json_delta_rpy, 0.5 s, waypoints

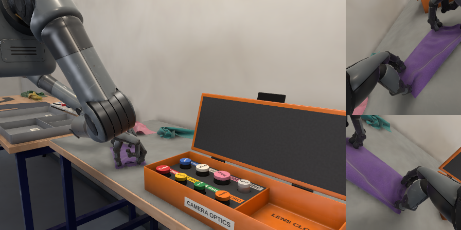R 375 -79 18, 2 0 -100, 92 -39 2, 53, tips 17 12 124, 27 81 125, 6 81 124, -13 41 67. L 469 108 18, 2 -1 -100, -73 68 -2, 49, tips 17 -14 124, 27 -80 124, 6 -80 125, -13 -40 67. Camera -159 -885 397, 67 71 -21, 73 -68 0

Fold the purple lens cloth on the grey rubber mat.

{"right": {"position": {"x": -0.5, "y": -0.4, "z": 24.6}, "rotation": {"roll": -0.2, "pitch": -0.1, "yaw": 0.1}, "grip": 0.96, "thumb": {"thumb_x": -0.7, "thumb_y": -20.6, "thumb_z": -1.5}, "index": {"index_x": 1.3, "index_y": 18.1, "index_z": 0.1}, "middle": {"middle_x": 0.0, "middle_y": 17.5, "middle_z": 0.0}, "ring": {"ring_x": 0.0, "ring_y": 0.0, "ring_z": 0.1}}, "left": {"position": {"x": 0.2, "y": -0.3, "z": 10.9}, "rotation": {"roll": -0.2, "pitch": -0.4, "yaw": 0.2}, "thumb": {"thumb_x": 0.0, "thumb_y": 0.2, "thumb_z": 0.1}, "index": {"index_x": 0.3, "index_y": -0.2, "index_z": -0.2}, "middle": {"middle_x": 0.0, "middle_y": 0.7, "middle_z": -0.6}, "ring": {"ring_x": -0.3, "ring_y": 0.0, "ring_z": -0.9}}}
